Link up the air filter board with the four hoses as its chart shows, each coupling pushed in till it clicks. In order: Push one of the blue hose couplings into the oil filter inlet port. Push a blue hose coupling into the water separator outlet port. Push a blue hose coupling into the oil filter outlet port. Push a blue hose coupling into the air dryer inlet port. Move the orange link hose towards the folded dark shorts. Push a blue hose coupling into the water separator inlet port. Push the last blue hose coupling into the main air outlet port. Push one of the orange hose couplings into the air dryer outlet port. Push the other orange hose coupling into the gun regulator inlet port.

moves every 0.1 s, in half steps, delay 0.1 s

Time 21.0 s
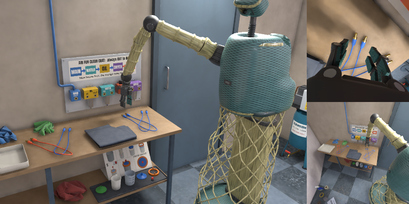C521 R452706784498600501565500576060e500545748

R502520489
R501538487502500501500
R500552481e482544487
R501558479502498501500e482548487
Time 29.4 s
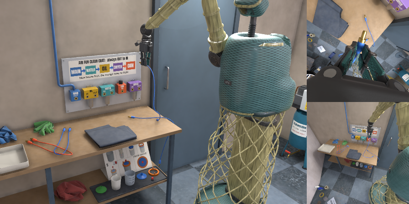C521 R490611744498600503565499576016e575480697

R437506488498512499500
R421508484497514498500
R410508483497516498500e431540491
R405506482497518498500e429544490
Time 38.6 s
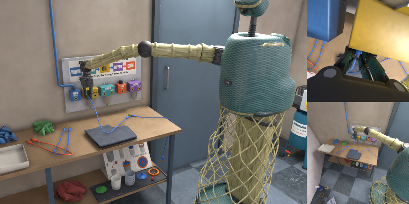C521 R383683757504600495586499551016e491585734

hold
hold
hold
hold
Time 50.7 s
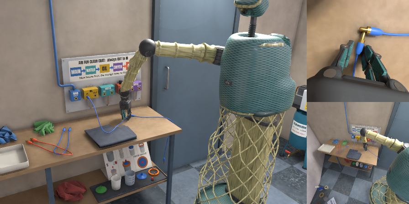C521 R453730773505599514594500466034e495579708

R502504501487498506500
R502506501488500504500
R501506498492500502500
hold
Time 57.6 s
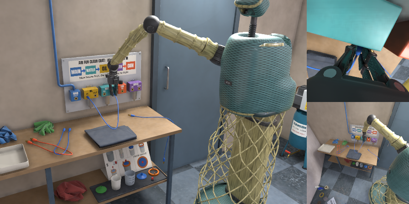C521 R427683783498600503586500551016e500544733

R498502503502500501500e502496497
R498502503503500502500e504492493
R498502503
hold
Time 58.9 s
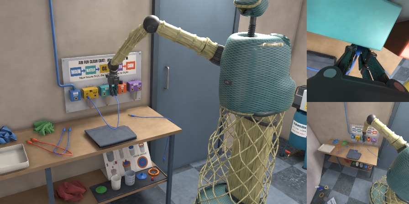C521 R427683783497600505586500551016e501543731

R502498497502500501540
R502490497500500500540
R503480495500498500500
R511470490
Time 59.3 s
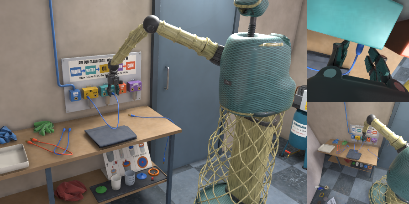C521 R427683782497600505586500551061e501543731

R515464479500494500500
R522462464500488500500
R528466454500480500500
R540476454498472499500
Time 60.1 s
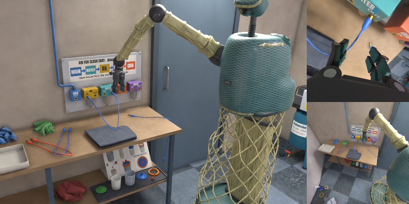C521 R441673771496600504567500574060e511525730

R597504552498452496500
R592516553498456496500
R577532547499462497500
R553558532501472498500
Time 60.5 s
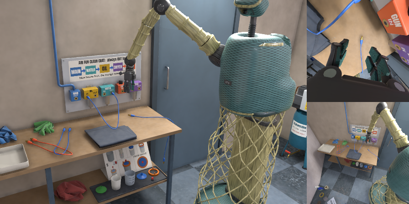C521 R461674781496600502538500593060e517515750

R531582521501484498500
R515604514
R503612507500498500500
R499606502
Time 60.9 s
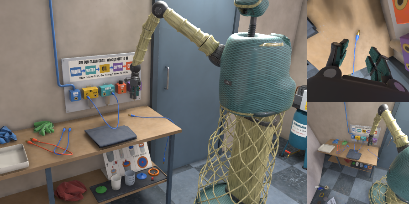C521 R468691787497600501524499597060e513524763

R497588501
R498560499
R501536498
R501514498
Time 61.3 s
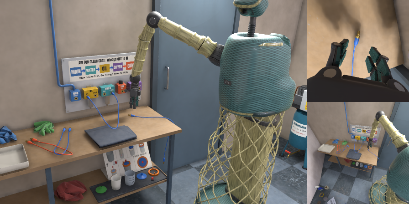C521 R468711787497600501523499597060e505541768

R502502497
hold
R501498498
R501500498500500500474
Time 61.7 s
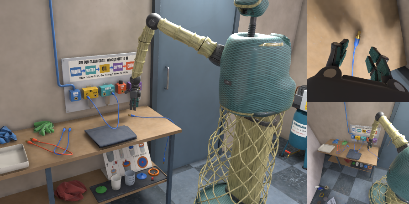C521 R468713787497600501524500597060e504543769

R501508498
R500520496
R502536492500498500500
R503548490
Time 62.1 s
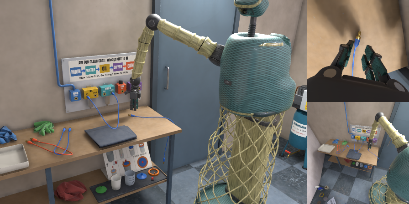C521 R468716787497600501524500597034e503545769

R504550493498498499500
R502544497
R503538499
R502532501
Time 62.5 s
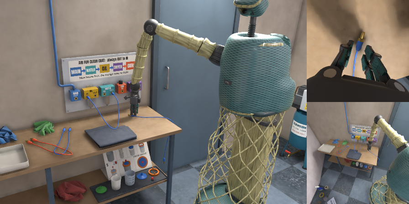C521 R468726785498600501522500598034e500554771

R502522501
R501512498
R501506498
hold
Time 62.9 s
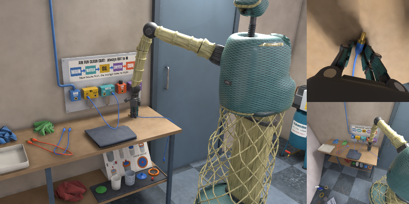C521 R468731785498600500522500598034e499558772

hold
R501502498502500501490
R501498498500500500490
R500498500500500500468
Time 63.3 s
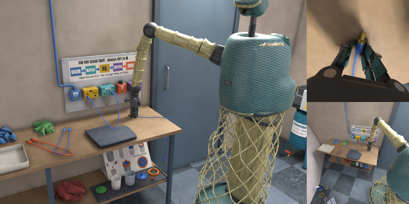C521 R468731785498600500522500598034e499558772

R501498503
R502490501
R501480498
R497462493
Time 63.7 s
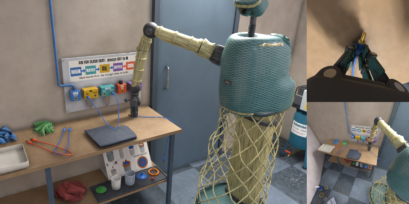C521 R468731786498600500522500598016e499558772

R494446491
R485430486e512442465
R476416478e513436452
R465406469e516430442
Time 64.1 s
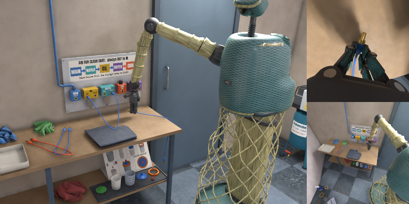C521 R466720784497600500522501598016e502548768

R455402463e517432433
R449400457e520436428
R448400454e523440432
R448402454e524446433
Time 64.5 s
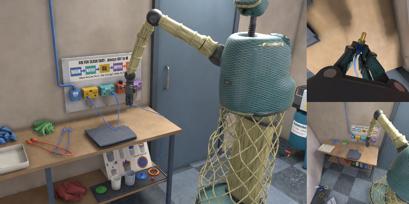C521 R457699777497600500522500598016e506533755

R445404455e522452436
R440412449e518464436
R432420442e512478437
R426436436e504494439
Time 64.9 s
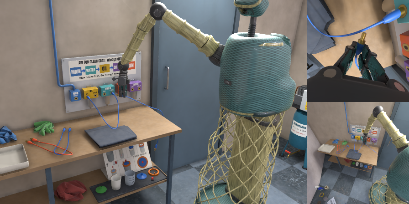C521 R446678767498600500522500598016e511523741

R421448433e498508442
R416456430
R414460429
R416462430
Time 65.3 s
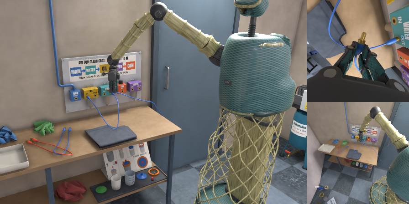C521 R431667754498600500522500598016e511524728

R421462433
R426464436
R434468443
R440472449
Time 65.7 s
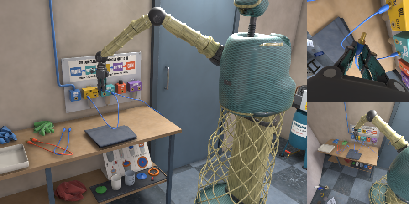C521 R414659739498600501522500598016e508531719

R443472451
R446474453
R448474454e486538480
R454478460
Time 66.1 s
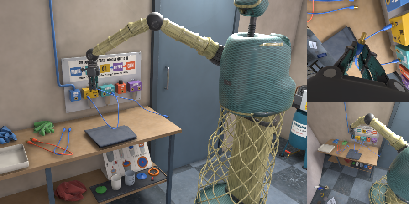C521 R399652726498600500522500598016e505538715

R460480469
R471484478
R485490486
R494494491
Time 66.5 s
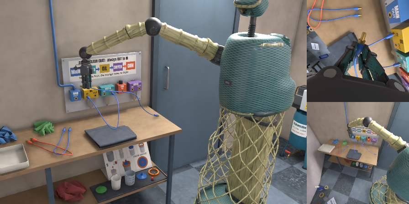C521 R390648719498600501522500598016e503546713

hold
hold
R503500502
hold
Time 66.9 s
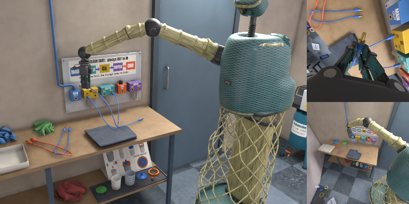C521 R389647718498600500522500598016e502547713

hold
R507504504500506500500
R514512511500514500500
R530526523500528500500
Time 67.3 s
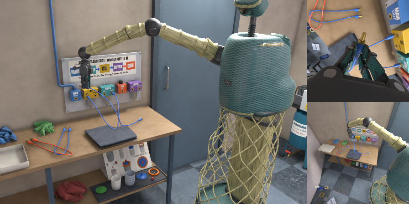C521 R389648718498600500522500597016e502546713

R545542534499540497500
R557558544499552497500
R565568551499560497500
R564572553498560496500
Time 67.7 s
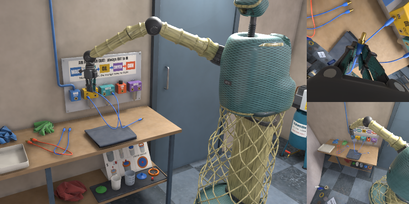C521 R397656725499600500545501589016e504544712

R557570556498558496500e497512498
R539566559498546499500
R516560559500532500500
R495548558500518500500
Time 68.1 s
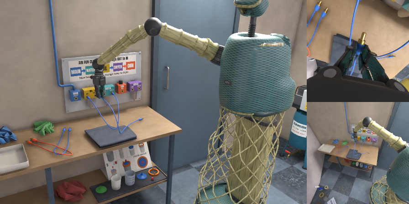C521 R409673739500600498581501558016e502546712

R480540556
R476528551500502500500
R480516541
R486504527
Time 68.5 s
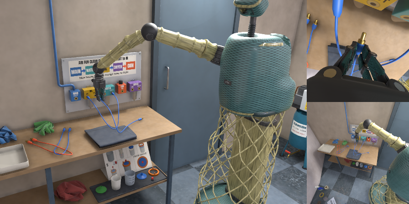C521 R406683751501600498586500551016e498555720

R494500513
R497496505
hold
hold
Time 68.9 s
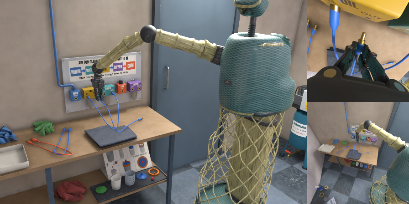C521 R404684755501600498586500551016e496558723

hold
R502498501
R498498503
R495498504
R494498506
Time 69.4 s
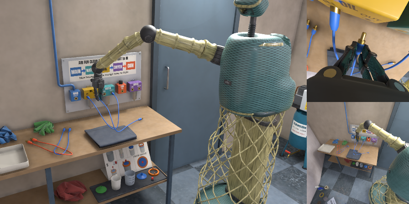C521 R403683755501600498586500551016e496559724

R495498509500498500500
R495498509
R495498509
R497498510
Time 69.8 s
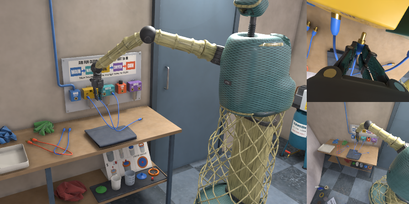C521 R401683757501600498586500552016e495560725

R497498510
R497498510
R495498509
R495498511
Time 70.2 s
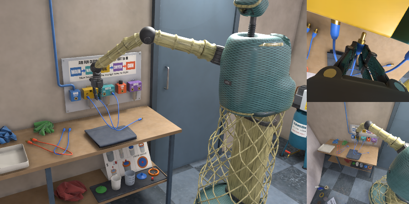C521 R400683759501600498585500552016e495561727

R497498510
R497498510
R495498509
R495500511
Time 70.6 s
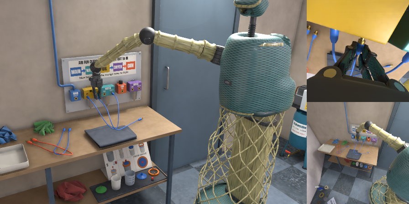C521 R399683762501600498585500552016e494562729

R494500513
R493500515
R493500515
R492500516
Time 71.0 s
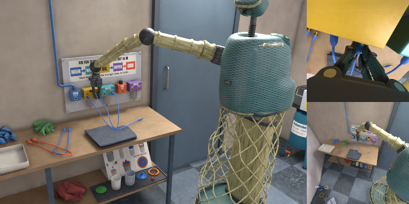C521 R398683763501600498585500552016e494564730

R490500517
R488500521
R488500523
R487502525
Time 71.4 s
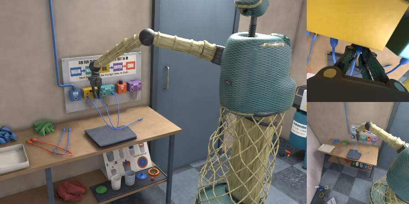C521 R398683764502600497586500551016e493565732

R487502525
R485502528
R482502534
R481502535
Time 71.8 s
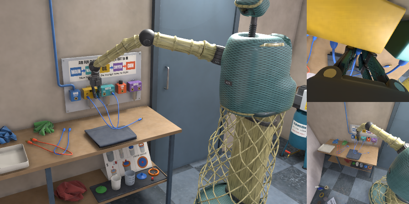C521 R397683765503600496586500552016e493567734

R498504503500500500500 B500500500
hold
hold
hold
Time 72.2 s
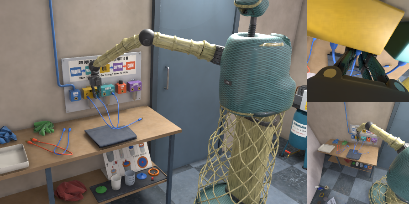C521 R397683765503600496586499552016e493566734

R497504505
hold
hold
hold
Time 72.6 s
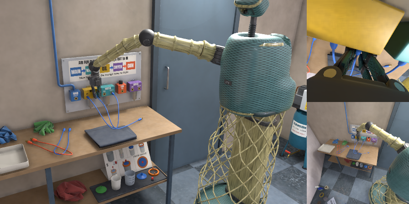C521 R397683765503600496586499552016e493566734

hold
R497504505
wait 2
R501504503500500500540
R503500499500500500540
R504494498500500500540
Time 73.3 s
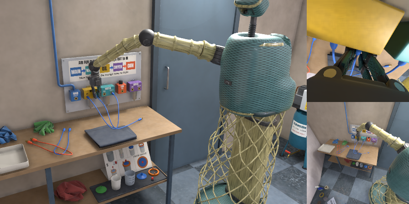C521 R397683765503600496586499552016e493566734

R506482494500500500532
R511468486499502502500
R515458476501504503500
R522458464502508501500
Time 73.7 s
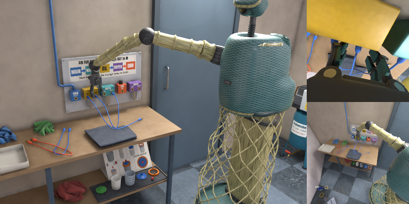C521 R398680764503600495586500551059e494562733

R529466452501514498500
R542478451501520498500
R555486456502524501500
R575494473502526501500e529444448
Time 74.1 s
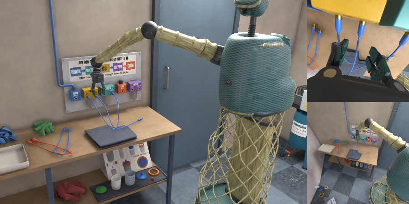C521 R404673755502600496591500542059e498551724

R592496491502530501500
R608500507503534499500
R615506519503534499500
R615516523503534499500
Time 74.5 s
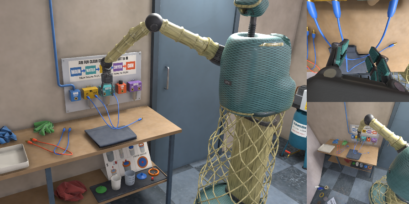C521 R423673753500600497598500520059e506538715

R610528523503536499500
R601548522503536499500e506492494
R594564519501534498500
R589578519502534497500
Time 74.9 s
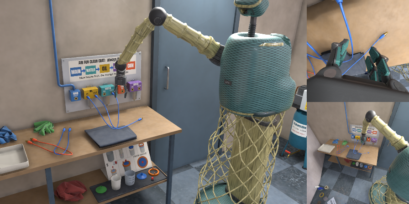C521 R447679758499600499600501494059e510530714

R585586519504536498500
R583588518503536499500
R583586518503534499500
R574576517503530499500
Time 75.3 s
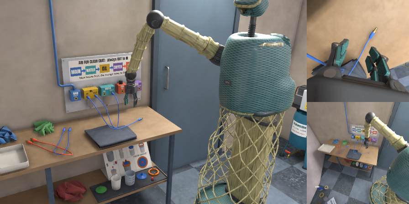C521 R463695762500600501596500470059e506536720

R563564512501526498500
R545546506501518498500
R527528505500512500500
R513510501500506500500
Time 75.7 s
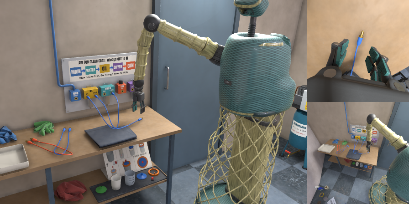C521 R479712766501600502586500450059e501542731

R507500500
hold
hold
hold
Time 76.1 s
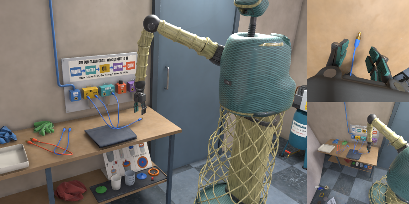C521 R481714766501600502585500447059e501543733

R500500500
R500500500
R500500500
hold
R502500501
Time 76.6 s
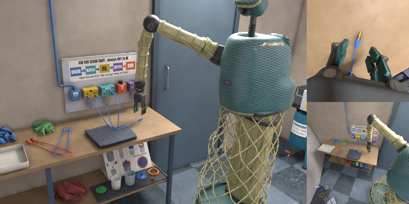C521 R480714766501600502585500447059e501543733

hold
hold
R498508499500500500474
R497520498499502502500
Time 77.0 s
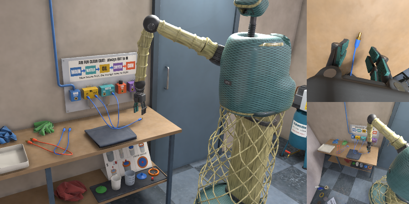C521 R481714766501600502585500447059e501543734

R495536497
R494548499498502503500
R494550499
R496544500
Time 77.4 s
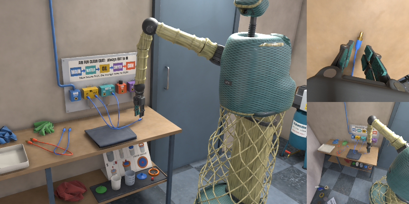C521 R479721766500600501584500446033e498549739

R499538497
R501530498
R503522499e494520513
R502514501
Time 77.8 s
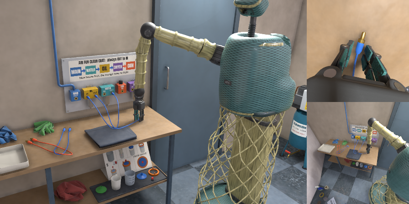C521 R479730766500600501584501446033e496556744

hold
R500508500500500500500
hold
hold
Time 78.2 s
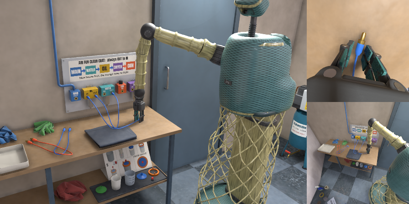C521 R479731766500600500584500446033e495557745

R500502500502500501490
R500500500500500500490
R501498498500500500466
hold
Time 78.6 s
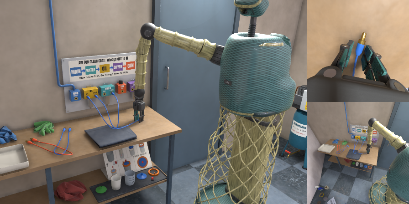C521 R479731766499600499584500446033e496557746

R503490499
R503480499
R501462498
R498446496
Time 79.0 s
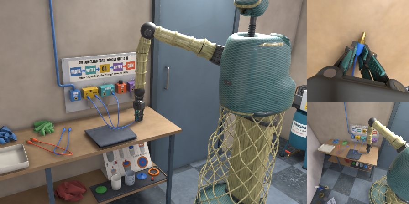C521 R479729766499600499584500446016e496555746

R496424491
R494408487
R487396478
R483390471
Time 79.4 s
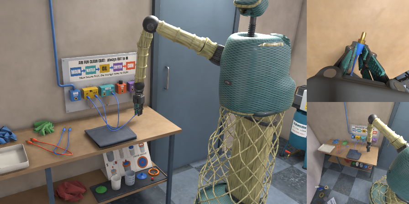C521 R478714764499600499584500446015e501542736

R477390465
R474392458
R470394454
R467396450
